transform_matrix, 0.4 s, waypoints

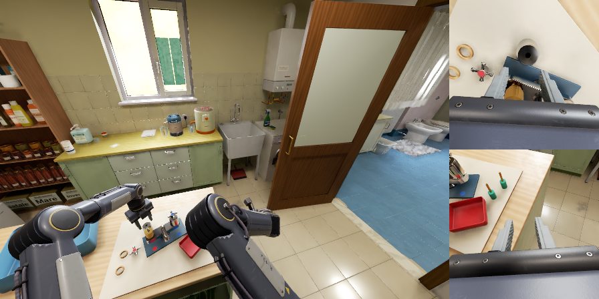R 517 -128 160, 64 43 -64, 56 -83 0, 34. L 593 332 103, 0 0 -100, 72 -69 0, 49. Base. Camera 63 -11 822, 85 -12 -51, -13 -99 0
right matrix: 0.532 0.559 0.636 0.517 0.358 -0.829 0.429 -0.128 0.767 0.000 -0.641 0.160; gripper: 0.034
left matrix: 0.690 0.724 0.001 0.593 0.724 -0.690 0.002 0.332 0.001 -0.001 -1.000 0.103; gripper: 0.049
base: 0.000 0.000 0.000

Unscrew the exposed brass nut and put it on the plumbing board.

left matrix: 0.949 0.316 0.002 0.564 0.316 -0.949 0.001 0.315 0.002 0.000 -1.000 0.143
